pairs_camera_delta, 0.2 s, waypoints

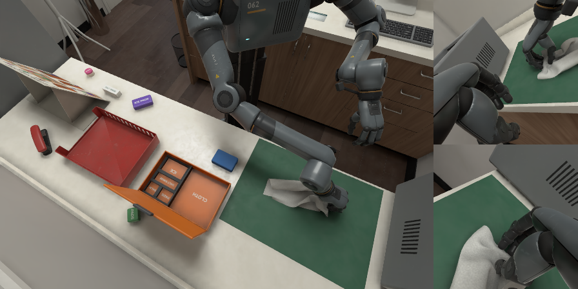R 400 197 755, 6 45 89, 93 30 -22, 15, tips 17 35 123, 25 67 125, 6 66 125, -14 62 121. L 493 -28 738, 6 60 80, -11 -79 60, 32, tips 17 -23 123, 26 -71 125, 6 -71 124, -15 -71 121. Base. Camera 800, -5 -45 -89

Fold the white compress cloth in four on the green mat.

R: position x=-5 y=+1 z=+5 rotation rx=+0.3 ry=-0.4 rz=+0.3 grip=-15 thumb thumb_x=+3 thumb_y=+28 thumb_z=-12 index index_x=-2 index_y=-20 index_z=-7 middle middle_x=+0 middle_y=-10 middle_z=-3 ring ring_x=+0 ring_y=-3 ring_z=+0 | L: position x=+0 y=+1 z=+0 grip=+1 thumb thumb_x=+0 thumb_y=+0 thumb_z=+0 index index_x=+0 index_y=+1 index_z=+0 ring ring_x=+0 ring_y=+1 ring_z=+0 | base forward=+0 left=+0 turn_left=+0.0
